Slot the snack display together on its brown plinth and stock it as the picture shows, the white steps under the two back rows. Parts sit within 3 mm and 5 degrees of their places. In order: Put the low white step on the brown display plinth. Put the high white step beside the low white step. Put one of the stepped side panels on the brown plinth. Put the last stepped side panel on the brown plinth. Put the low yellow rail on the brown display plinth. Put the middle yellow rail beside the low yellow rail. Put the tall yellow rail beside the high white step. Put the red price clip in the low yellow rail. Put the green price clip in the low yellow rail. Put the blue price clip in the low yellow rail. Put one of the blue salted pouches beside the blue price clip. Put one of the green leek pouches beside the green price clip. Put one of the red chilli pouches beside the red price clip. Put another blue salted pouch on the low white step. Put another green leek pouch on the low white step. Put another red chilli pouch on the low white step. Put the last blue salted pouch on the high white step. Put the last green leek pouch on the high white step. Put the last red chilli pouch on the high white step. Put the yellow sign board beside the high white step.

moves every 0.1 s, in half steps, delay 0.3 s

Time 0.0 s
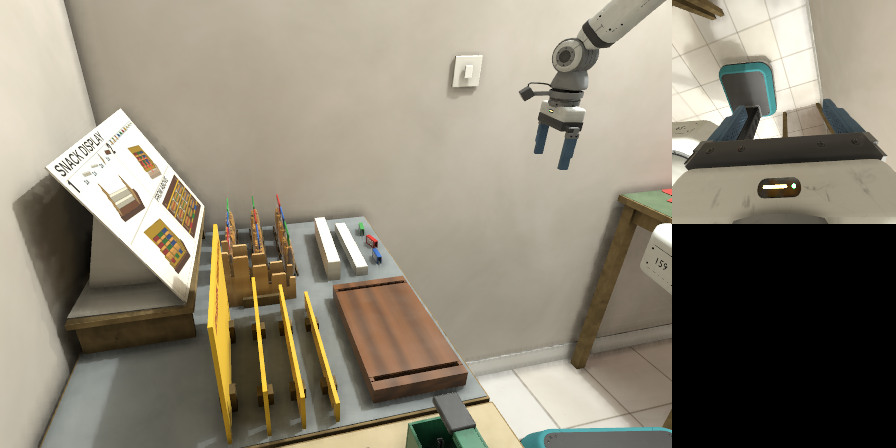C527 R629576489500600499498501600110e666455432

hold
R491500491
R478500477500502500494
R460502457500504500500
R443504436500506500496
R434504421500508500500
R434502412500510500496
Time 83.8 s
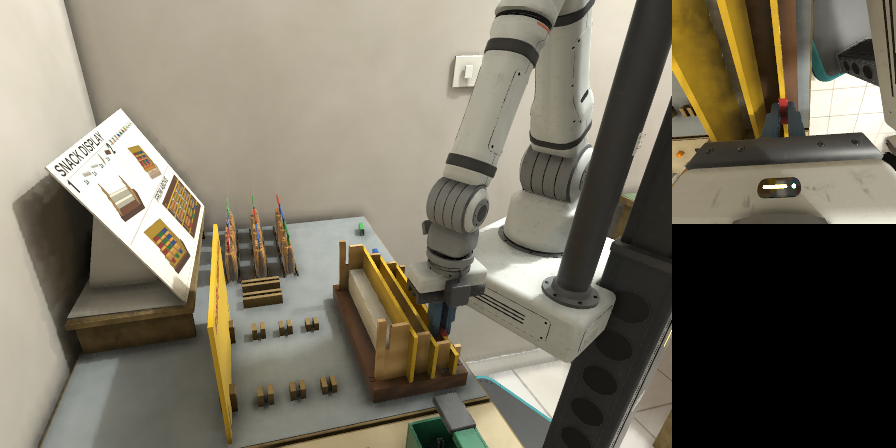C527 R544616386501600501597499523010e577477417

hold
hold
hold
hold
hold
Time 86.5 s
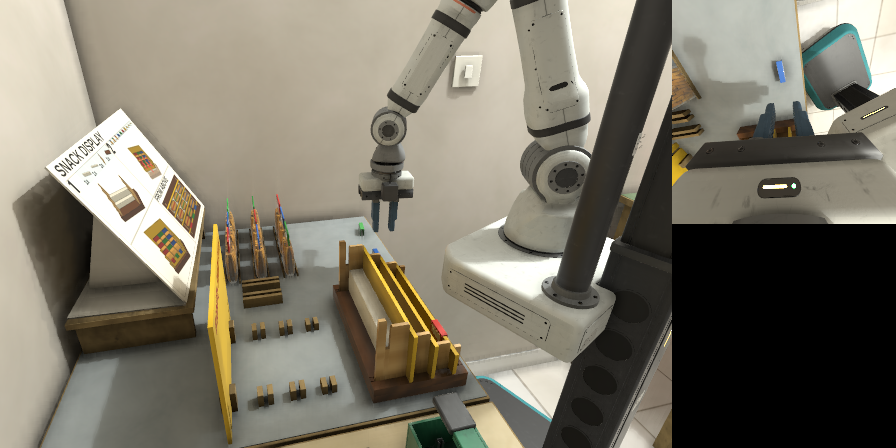C527 R528607465501600499599499512025e577472457

R478522608500506500500
R479528601
R480534589
R487536561503500501503
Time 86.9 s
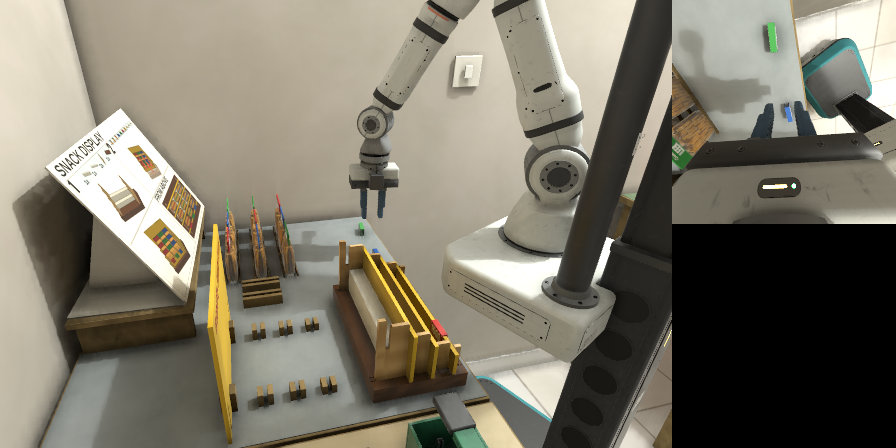C527 R523610487501600499600499508029e570476468

R492532535
R497520512
R499508503502500499495
hold
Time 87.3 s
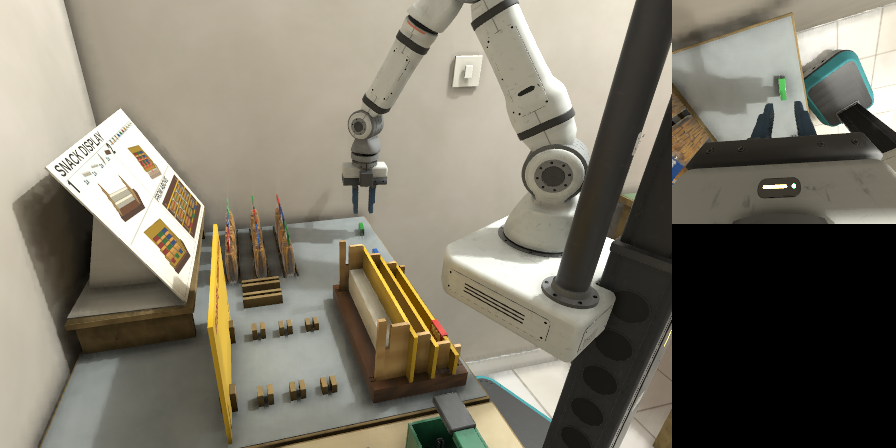C527 R519617503500600498600500507031e563482477

R500500500
hold
hold
hold
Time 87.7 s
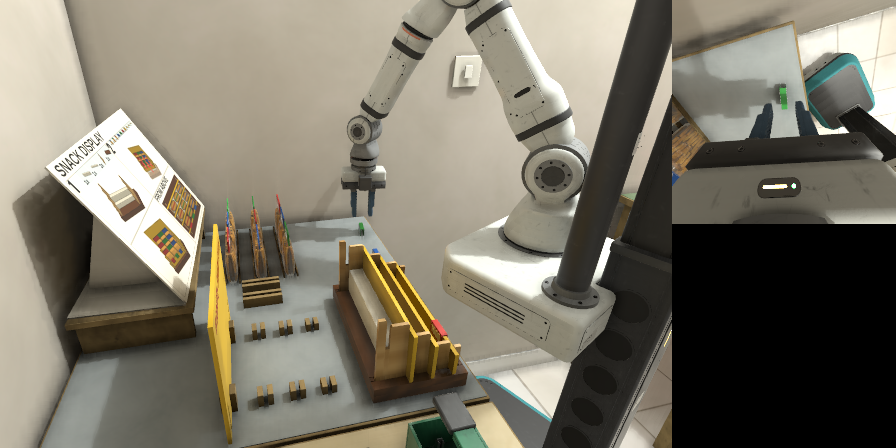C527 R519619503501600499600499507027e563482477

R500514500
R500528500
R500540500
R500542500
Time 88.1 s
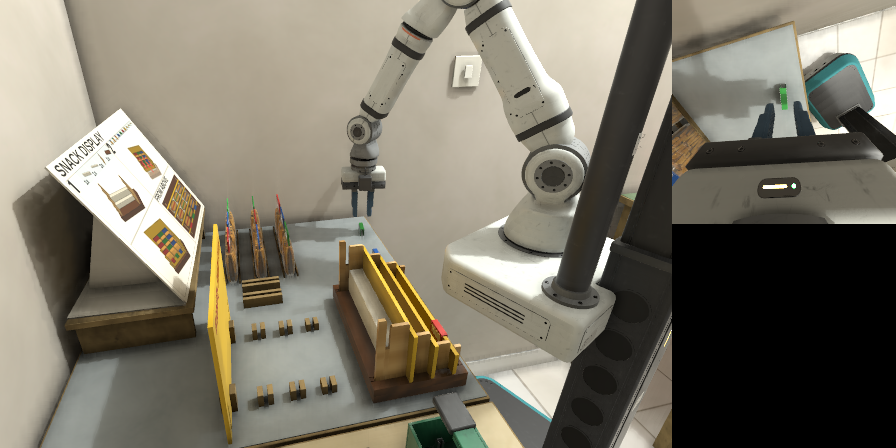C527 R519620504501600499600499507027e562483478

R500536500
R500526500
R500514500
hold
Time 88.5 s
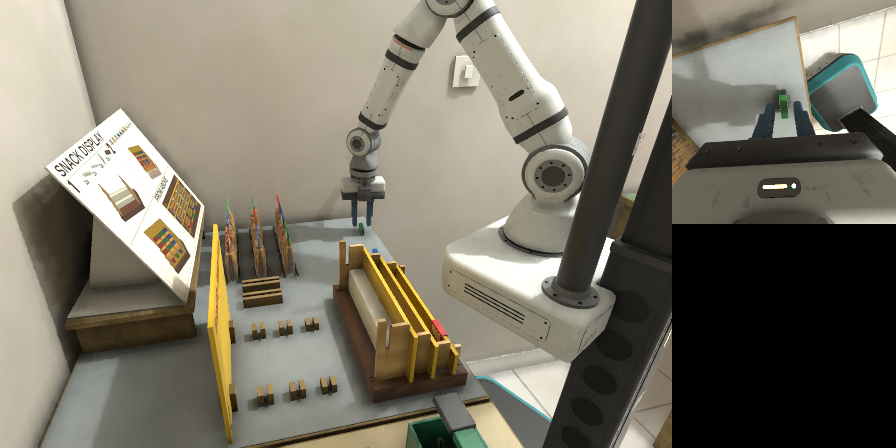C527 R519628504501600499600499507027e557488481

R500500500
R502500499500500500473
hold
hold
hold
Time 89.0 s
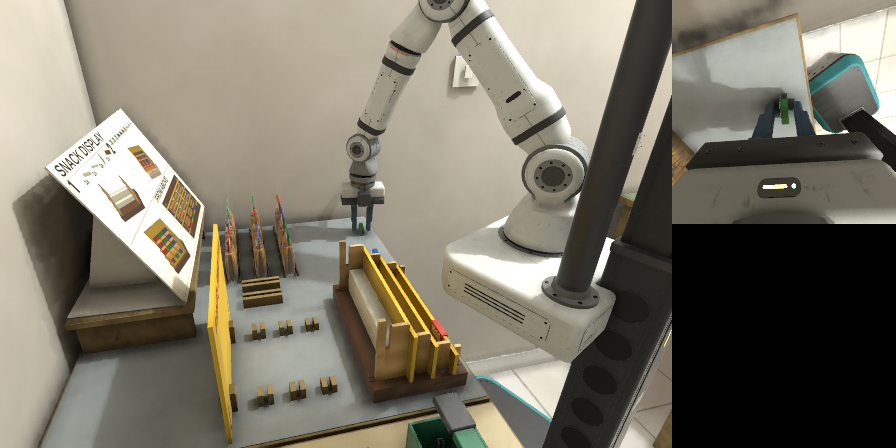C527 R519630504501600499600499507027e555489482

hold
hold
hold
hold
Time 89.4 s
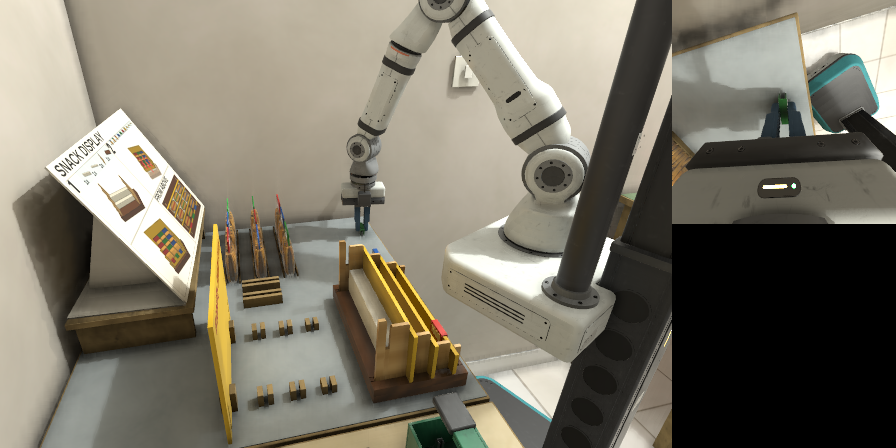C527 R519630504501600499600499507010e556489482

R500480496
R502460486
R508444461
R515442433
R518446412500498500500
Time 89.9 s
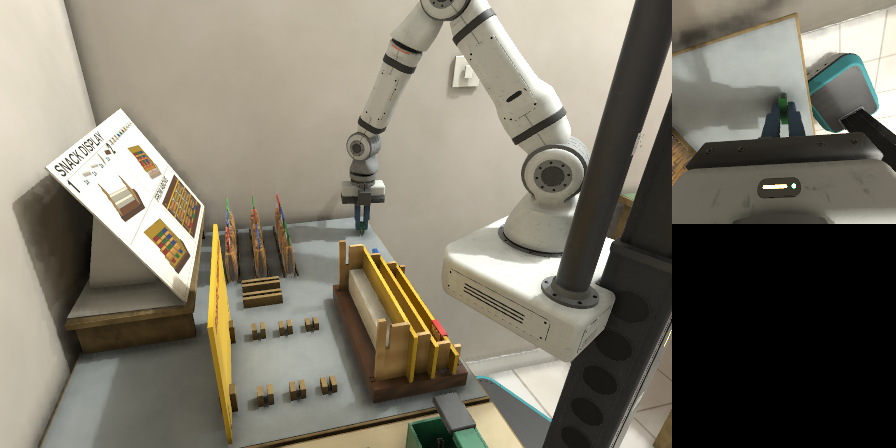C527 R519626502501600499600499507010e558486480

R522454401
R522462397498494501500
R522466392498492501500
R521470390497492499500
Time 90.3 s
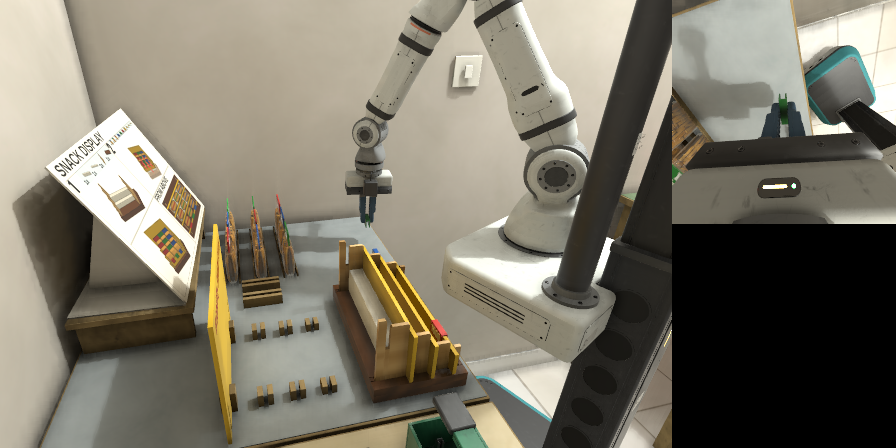C527 R523615486500600500600499507010e567477467

R523474390499494498500
R523476390499494498500
R523478390498494501500
R523480390498494501500
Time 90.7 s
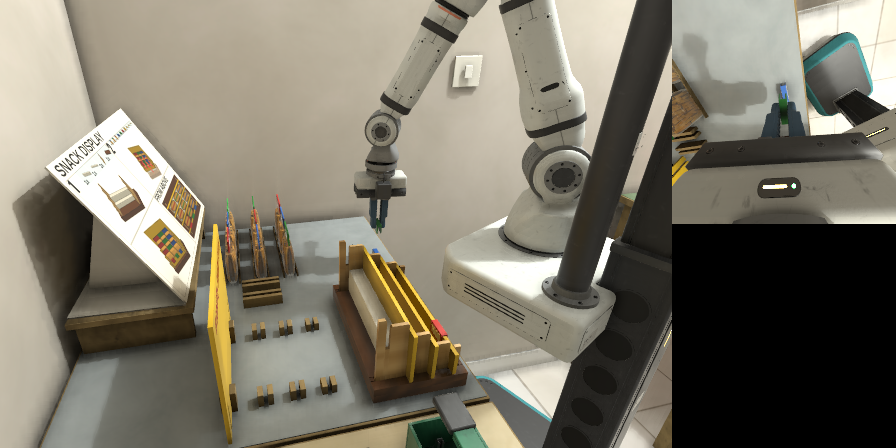C527 R527609464501600500599499513010e576472455

R523482390497494499500
R524484387497492499500
R524488387497492499500
R524492387497492499500
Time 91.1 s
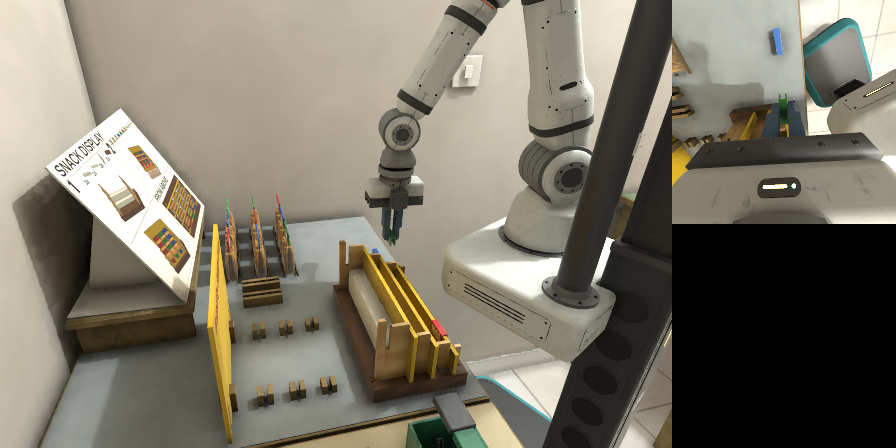C527 R532604441500600501599500517010e584469446

R522498388497494499500
R521512395
R520524406
R512532437
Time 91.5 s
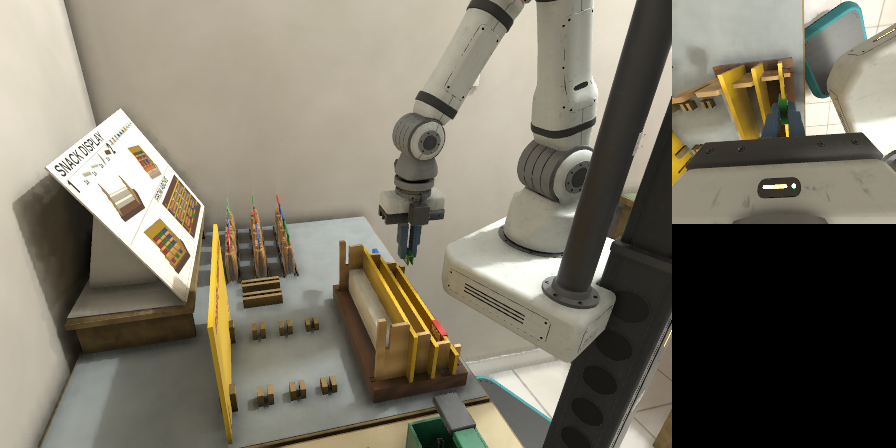C527 R537602419500600501598499522010e587469439

R506534466
R501524488
hold
hold
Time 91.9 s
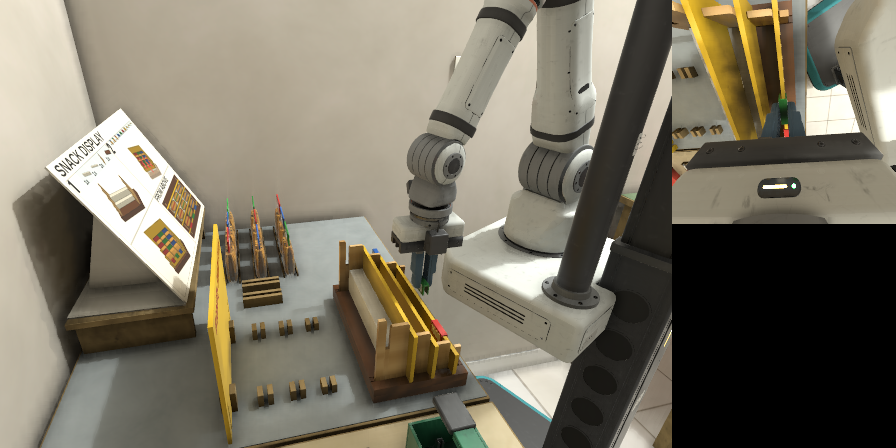C527 R540608405501600500597499522010e582471431

hold
R499506498
R499512498
R500518500
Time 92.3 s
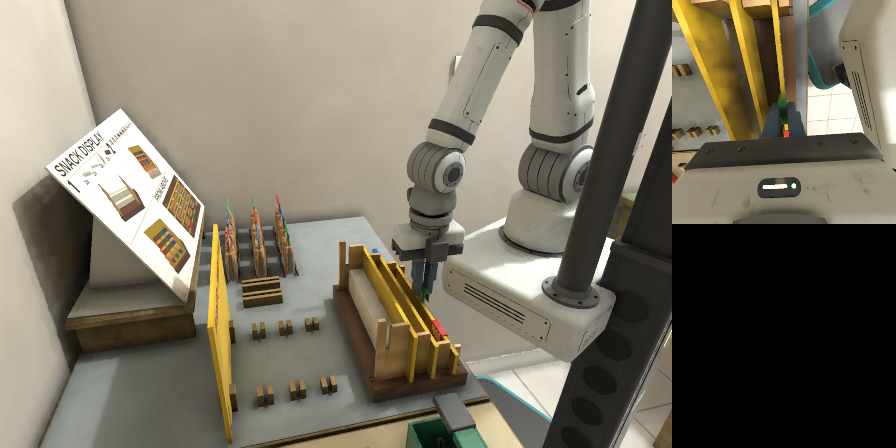C527 R540609405501600500597499522010e581472430

R501520502
R500518500
R500518500
R500516500
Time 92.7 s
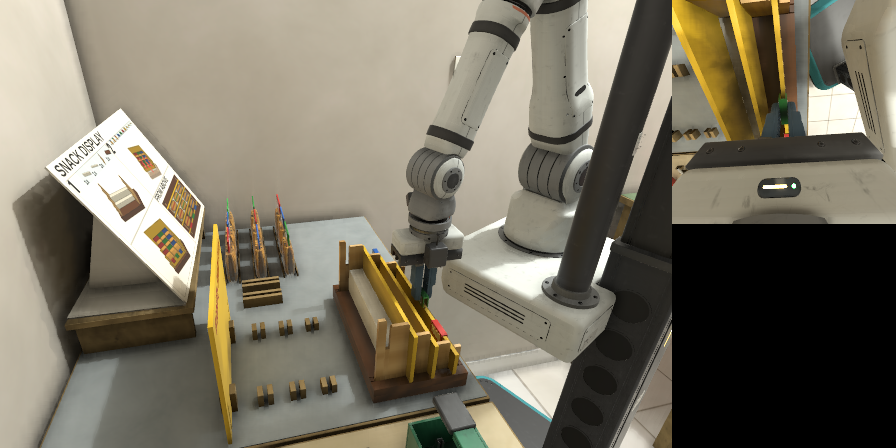C527 R540613404501600500597499522010e578473428

R500514500
R500510500
hold
hold
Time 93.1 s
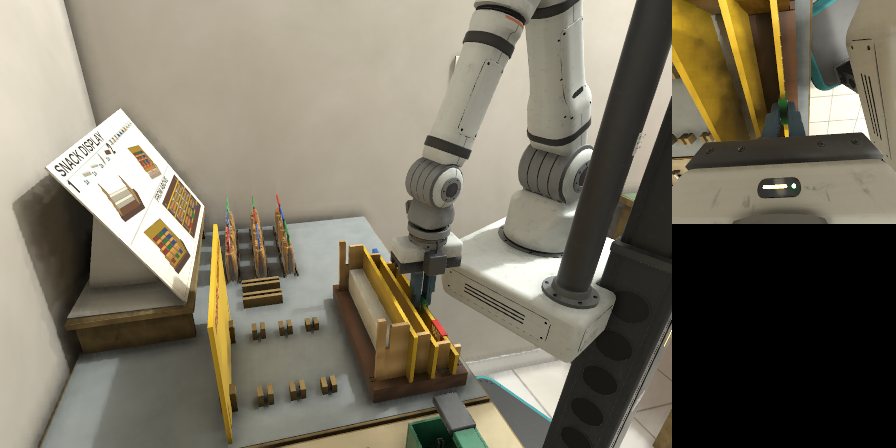C527 R540616404501600500597499522010e575475427

hold
R500500500500500500514
R500500500500500500511
hold
hold
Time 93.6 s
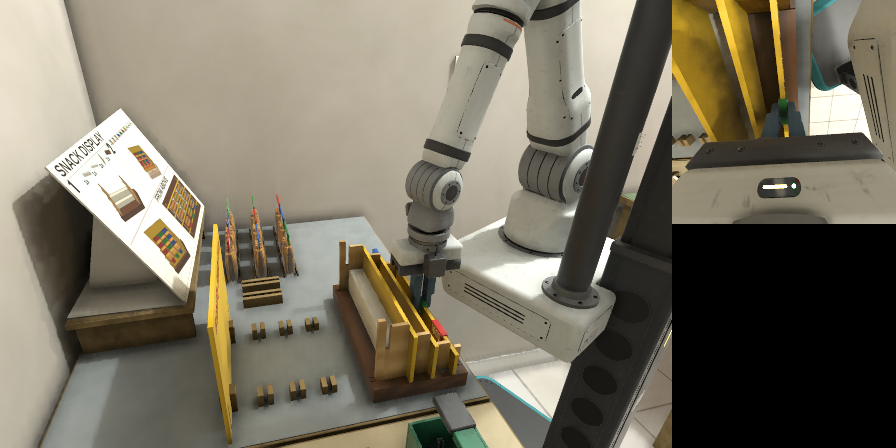C527 R540617404501600500597499522010e575475426

hold
hold
R500482500
R499464503
R497446521
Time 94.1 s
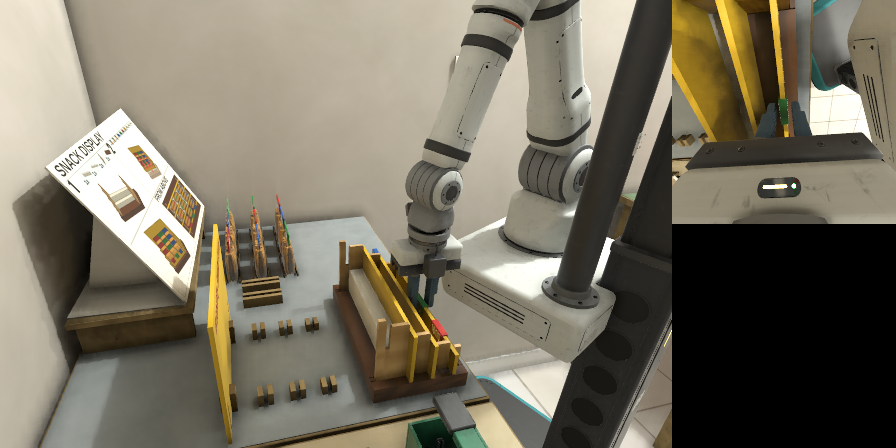C527 R540617404501600500597499522021e575475426

R492440544
R484450569
R480468589502500499505
R478486599
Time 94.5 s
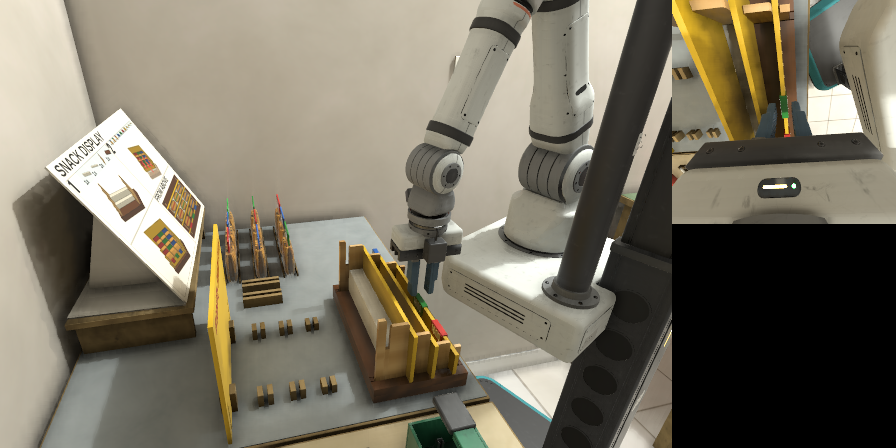C527 R539607408501600500597500522021e583470433

R479496601500498500503
R480504602
R478508603503500501500
R478514603
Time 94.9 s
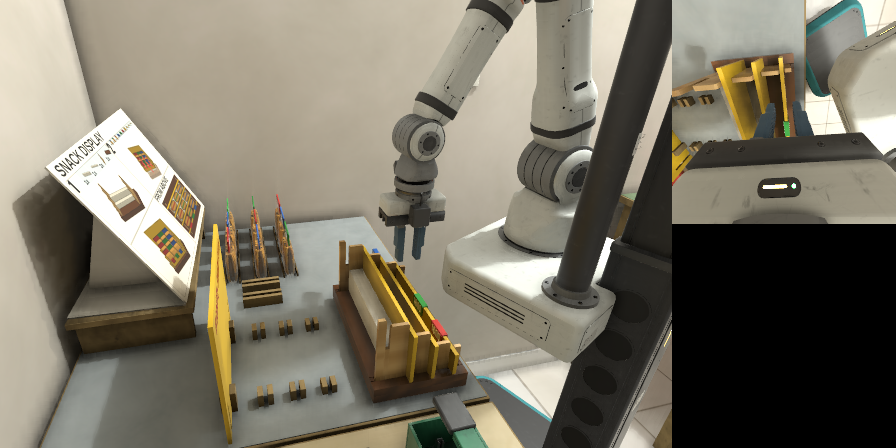C527 R535603427501600499597499523026e587468442

R480518602503500501503
R479526601
R479534596
R482544584502498499500
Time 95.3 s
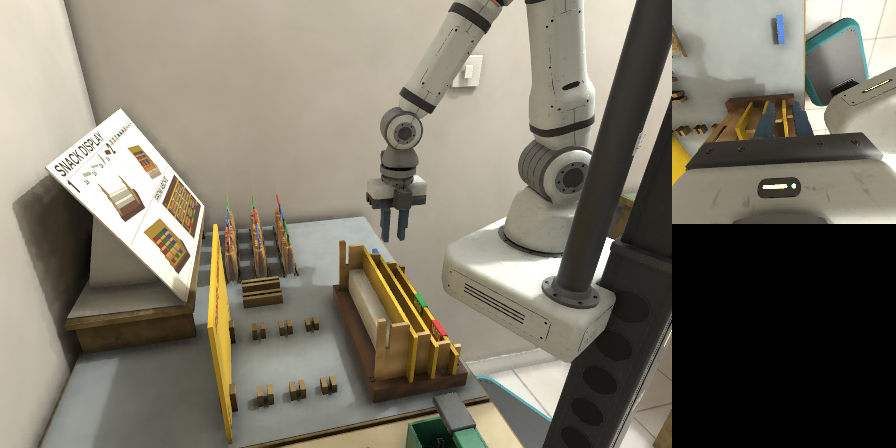C527 R531605448501600499597500523024e583469449

R487552566
R492550539
R495540518
R498522505
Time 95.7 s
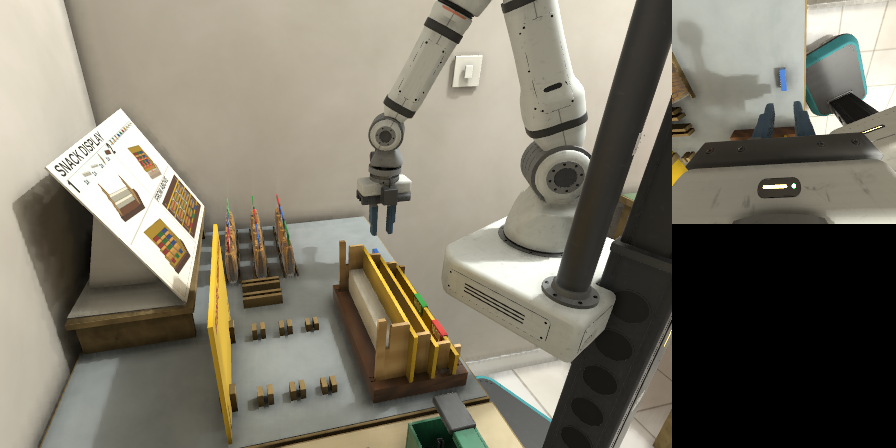C527 R528612464501600499597499524027e575472455

hold
hold
hold
R500514500
